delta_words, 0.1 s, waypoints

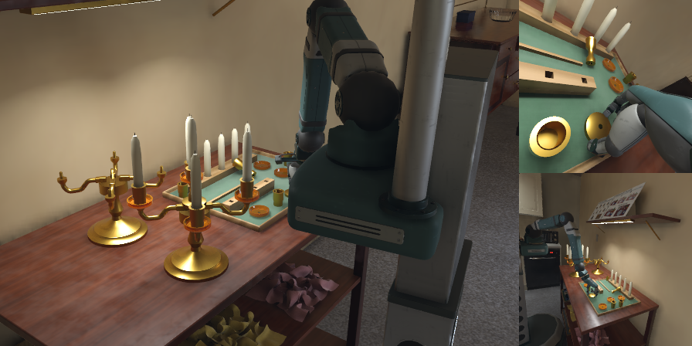R 116 722 1536, 0 100 0, -13 0 99, 32, tips 15 13 124, 15 77 125, 6 44 67. Base. Camera 1503, 1 40 92, 100 -2 0

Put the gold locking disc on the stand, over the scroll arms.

R left 11 up 26 away 2 tipaway 0 close 14t501517498i501484497m500500496 B500500500
